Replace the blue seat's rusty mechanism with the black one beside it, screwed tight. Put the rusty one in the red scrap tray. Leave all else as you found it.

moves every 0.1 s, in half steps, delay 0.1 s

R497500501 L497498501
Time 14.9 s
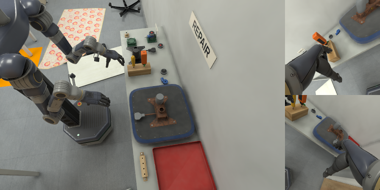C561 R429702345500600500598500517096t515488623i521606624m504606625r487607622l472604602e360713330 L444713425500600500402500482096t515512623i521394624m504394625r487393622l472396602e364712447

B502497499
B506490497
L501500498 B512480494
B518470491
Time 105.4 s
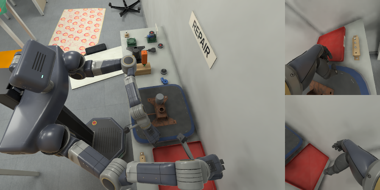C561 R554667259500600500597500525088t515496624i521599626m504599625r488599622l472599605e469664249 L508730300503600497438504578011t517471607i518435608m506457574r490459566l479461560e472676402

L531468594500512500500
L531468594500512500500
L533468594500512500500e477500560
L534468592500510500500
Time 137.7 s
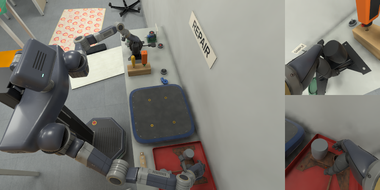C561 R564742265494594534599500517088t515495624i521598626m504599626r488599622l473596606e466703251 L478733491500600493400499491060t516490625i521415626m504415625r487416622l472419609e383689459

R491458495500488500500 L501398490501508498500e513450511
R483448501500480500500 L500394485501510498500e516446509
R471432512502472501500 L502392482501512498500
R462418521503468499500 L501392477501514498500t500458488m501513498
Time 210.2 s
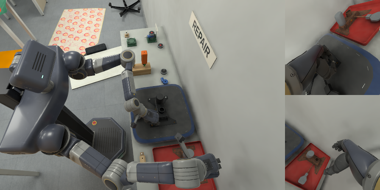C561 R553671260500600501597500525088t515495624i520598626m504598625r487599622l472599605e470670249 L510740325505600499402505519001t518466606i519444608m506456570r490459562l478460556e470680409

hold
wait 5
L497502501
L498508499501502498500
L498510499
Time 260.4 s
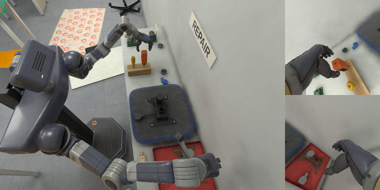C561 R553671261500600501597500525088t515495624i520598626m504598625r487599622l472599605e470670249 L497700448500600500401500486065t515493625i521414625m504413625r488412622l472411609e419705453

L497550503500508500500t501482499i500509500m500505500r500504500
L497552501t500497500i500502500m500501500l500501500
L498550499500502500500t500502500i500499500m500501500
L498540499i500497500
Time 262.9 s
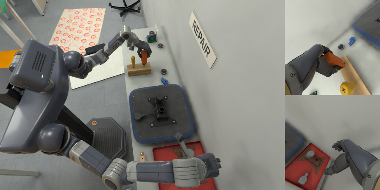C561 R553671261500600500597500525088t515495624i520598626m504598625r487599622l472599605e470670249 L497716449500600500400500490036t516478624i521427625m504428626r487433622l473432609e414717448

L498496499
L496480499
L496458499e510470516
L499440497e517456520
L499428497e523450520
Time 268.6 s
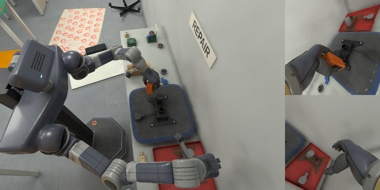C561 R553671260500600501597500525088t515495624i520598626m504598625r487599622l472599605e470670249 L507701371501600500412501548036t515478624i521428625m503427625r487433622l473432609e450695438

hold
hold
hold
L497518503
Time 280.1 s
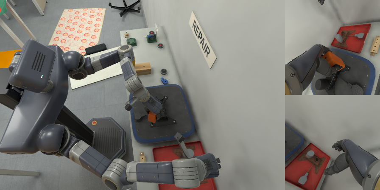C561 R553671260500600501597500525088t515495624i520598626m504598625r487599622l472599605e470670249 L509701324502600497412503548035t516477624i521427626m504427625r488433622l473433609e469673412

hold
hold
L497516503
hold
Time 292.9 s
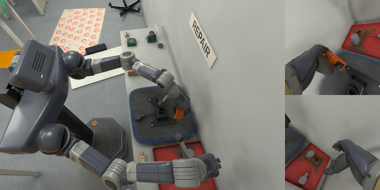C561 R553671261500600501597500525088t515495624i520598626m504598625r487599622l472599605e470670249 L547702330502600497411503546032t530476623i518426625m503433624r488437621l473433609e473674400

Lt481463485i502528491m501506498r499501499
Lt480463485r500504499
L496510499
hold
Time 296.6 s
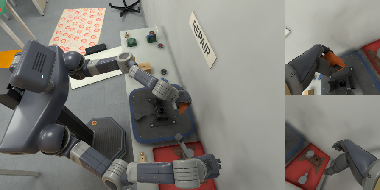C561 R553671260500600501597500525088t515495624i520598626m504598625r487599622l472599605e470670249 L546685334503600499403503474036t516478624i523427626m505427626r487436621l473433609e472658388

L481472565500534500500r500501500e490500591
L480486571500534500500e487512593
L481494574500534500500e482518591
L481496574500534500500r500499500e477522585
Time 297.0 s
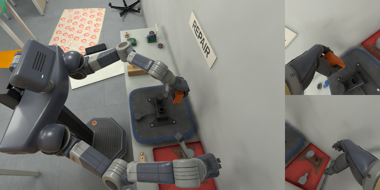C561 R553671260500600501597500525088t515495624i520598626m504598625r487599622l472599605e470670249 L542682349503600499400503500036t516478624i523427626m504428625r487437621l473433609e469660409

L481494572500532500500e477524572
L480494571500532500500e475524566
L480498571500534500500r500501500e472528562
L482504570500534500500e472532554
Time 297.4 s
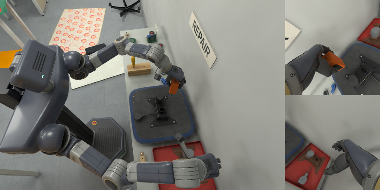C561 R553671260500600501597500525088t515495624i520598626m504598625r487599622l472599605e470670249 L538681365503600498403504526036t516478624i523427626m504428625r487436621l473433609e463665425

L483522562499532502500e475538545
L487536548499528502500r500499500e481540534
L490538531500522500500e486536523
L493538515500514500500
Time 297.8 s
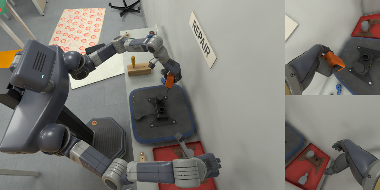C561 R553671261500600501597500525088t515495624i520598626m504598625r487599622l472599605e470670249 L536688376502600498411503546036t516478624i523427626m504428625r487436621l473433609e458673433

L497534503
L497530501r501502500
L497522501
L497514501
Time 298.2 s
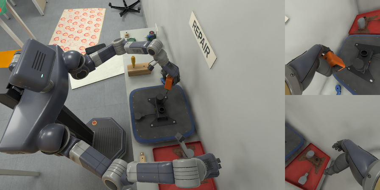C561 R553671260500600501597500525088t515495624i520598626m504598625r487599622l472599605e470670249 L536696376502600497412503548036t516478624i523427626m504428625r488437621l473433609e456679435

L496506499i497524492r500498500
L496502499
hold
Li499525492r500501500
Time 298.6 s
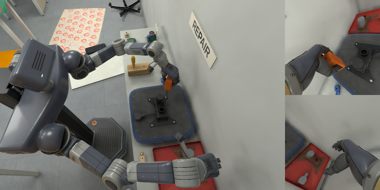C561 R553671261500600501597500525088t515495624i520598626m504598625r487599622l472599605e470670249 L536697376502600497412503548036t516478624i521427626m504428625r488436621l473433609e456680435

hold
hold
Lr500498500
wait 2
Lr500501500
hold
L495496496
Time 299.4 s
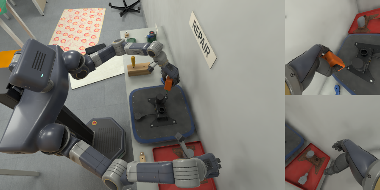C561 R553671261500600501597500525088t515495624i520598626m504598625r487599622l472599605e470670249 L536697376502600497412503548036t517478624i521427626m504428625r487437621l473433609e456679435

L494496492t503462485r500499500
hold
L496498499
hold
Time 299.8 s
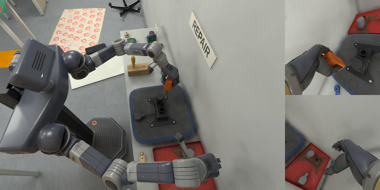C561 R553671260500600501597500525088t515495624i520598626m504598625r487599622l472599605e470670249 L535697375502600497412503548036t516478624i521427626m504428625r487437621l473433609e457680435

Lr500501500
hold
hold
L499498504498500499500t503462485r500499500
L500502506496502501500
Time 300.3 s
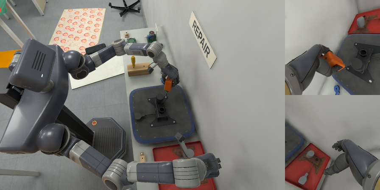C561 R553671261500600501597500525088t515495624i520598626m504598625r487599622l472599605e470670249 L535697375502600497412503548036t516478624i521427626m504428625r487437621l473433609e456680435

L498506506
L497506503
L497508501t503462485r501501500
L498510499
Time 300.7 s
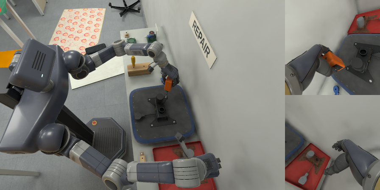C561 R553671261500600501597500525088t515495624i520598626m504598625r487599622l472599605e470670249 L535700376502600495413504548036t515478624i521427626m504428625r487437621l473433609e456682435

L496512499
L498518499
L499518502
hold
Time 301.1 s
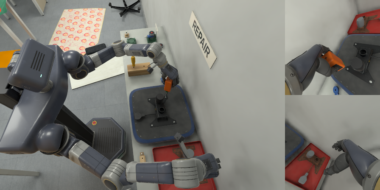C561 R552671260500600501597500525088t515495624i520598626m504598625r487599622l472599605e470670249 L535700376503600495413505548035t515478624i521427625m504428625r488437621l473433609e456683435

hold
hold
L497518501
L497518501499500502500
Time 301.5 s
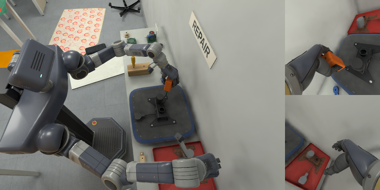C561 R553671260500600501597500525088t515495624i520598626m504598625r487599622l472599605e470670249 L535700376502600495413505548035t515478624i521427625m504428625r488437621l473433609e456683435

hold
hold
hold
L497518501
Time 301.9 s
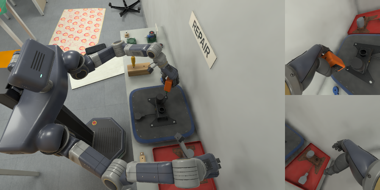C561 R553671260500600501597500525088t515495624i520598626m504598625r487599622l472599605e470670249 L535700376502600495413505548035t515478624i521427625m504428625r488437621l473433609e456683435

Lr500499500
hold
L497518503
Lr500501500
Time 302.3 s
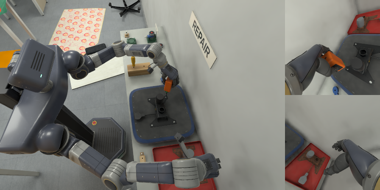C561 R553671260500600501597500525088t515495624i520598626m504598625r487599622l472599605e470670249 L535700376502600495413505548035t515478624i521427625m504428625r488436621l473433609e456683435

L499518502e499500502
hold
hold
L497518503t502462485r501499500
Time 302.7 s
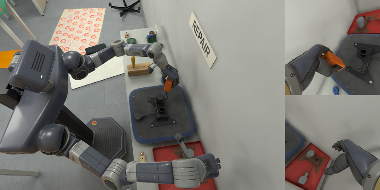C561 R553671260500600501597500525088t515495624i520598626m504598625r487599622l472599605e470670249 L535701376502600495413505548036t515478624i521427625m504428625r487437621l473433609e455682436

hold
hold
Lr500502500
hold
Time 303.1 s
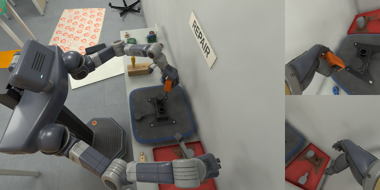C561 R553671260500600501597500525088t515495624i520598626m504598625r487599622l472599605e470670249 L535701376502600495413505548036t514478624i521427625m504427625r488436621l473433609e455682436

L497516501
Lt505462485r501500500
hold
hold
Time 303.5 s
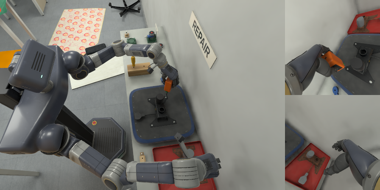C561 R553671260500600501597500525088t515495624i520598626m504598625r487599622l472599605e470670249 L535701376503600495413505548036t514478624i521427625m504427625r488436621l473433609e455682436

hold
hold
hold
hold
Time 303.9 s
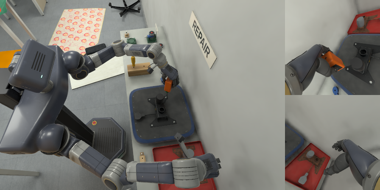C561 R553671260500600501597500525088t515495624i520598626m504598625r487599622l472599605e470670249 L535701376503600495413505548036t514478624i521427625m504427625r488436621l473433609e455683436

hold
L497506503
L497498501
L497488501
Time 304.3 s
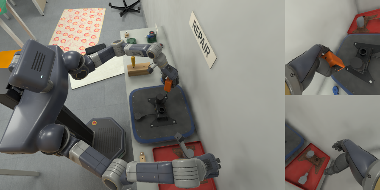C561 R553671261500600501597500525088t515495624i520598626m504598625r487599622l472599605e470670249 L535701376502600495413504548036t514478624i521427625m504427625r488436621l473433609e455682436

L497478501
L498474499
L496478499
L498486499t506462485r500501500
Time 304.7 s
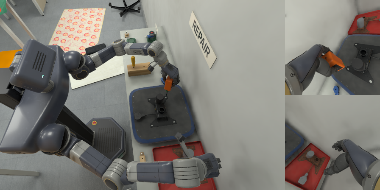C561 R553671261500600501597500525088t515495624i520598626m504598625r487599622l472599605e470670249 L535697376502600495413504548036t514478624i521427625m504427625r488436621l473433609e456680435

hold
hold
Lr500499500
hold
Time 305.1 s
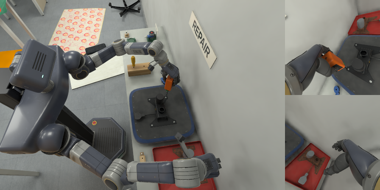C561 R553671261500600501597500525088t515495624i520598626m504598625r487599622l472599605e470670249 L536697376502600495413504548036t515478624i521427625m504427625r488436621l473433609e456680435

hold
hold
hold
L496498499
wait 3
L494504498
L492510498
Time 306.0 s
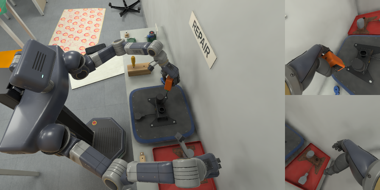C561 R553671261500600501597500525088t515495624i520598626m504598625r487599622l472599605e470670249 L535697376502600495413504548036t515478624i521427625m504427625r488436621l473433609e456680435

L494508498r500501500
hold
L496496499
Lr500498501
hold
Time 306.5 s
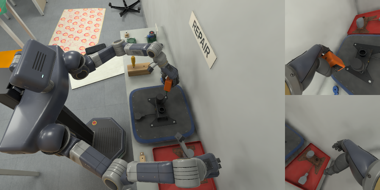C561 R553671261500600501597500525088t515495624i520598626m504598625r487599622l472599605e470670249 L535699375502600495413504548036t515478624i521427625m504428625r487437621l473433609e456681435

hold
L497500501
L497502501
L497506501
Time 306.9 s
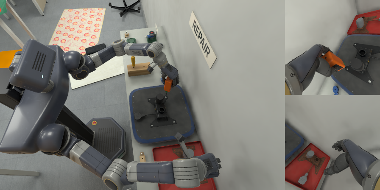C561 R553671261500600501597500525088t515495624i520598626m504598625r487599622l472599605e470670249 L535699376502600495413504548036t515478624i521427625m504427625r487436622l473433609e456682435

L497508501
L497508501
L498508499
L498514499
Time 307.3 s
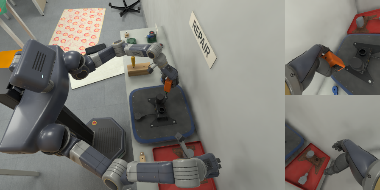C561 R553671261500600501597500525088t515495624i520598626m504598625r487599622l472599605e470670249 L535701376502600495413504548036t515478624i521427625m504427625r487436622l473433609e455683436

L497518501
L497520501
hold
hold
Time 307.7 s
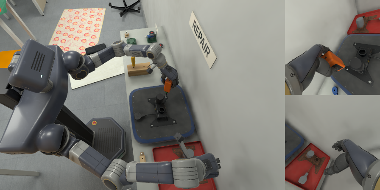C561 R552671260500600501597500525088t515495624i520598626m504598625r487599622l472599605e470670249 L535701375503600494413505548035t516477624i521427625m504427625r487436622l473433609e455684435

hold
hold
hold
Lt503462485r501498500
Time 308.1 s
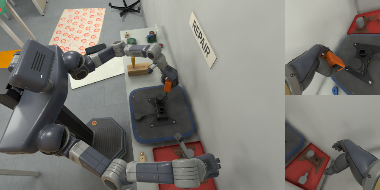C561 R553671260500600501597500525088t515495624i520598626m504598625r487599622l472599605e470670249 L535701375503600494413505548035t516477624i521427625m504427625r487436622l473433609e455684435

hold
hold
Lm500513496r500502499
Lr500504499
